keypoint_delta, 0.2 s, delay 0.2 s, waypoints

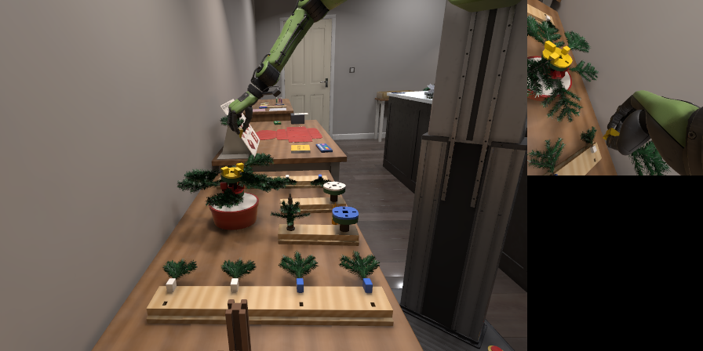R -98 187 1093, -14 95 28, -89 0 -45, 9, tips 15 33 124, 24 57 126, 7 57 126, -10 43 56. Base. Camera 1170, -2 32 95, 100 5 0

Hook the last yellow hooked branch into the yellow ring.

R500500500491501495507501503t502518493i498490496m499491496r500499500 B500500565
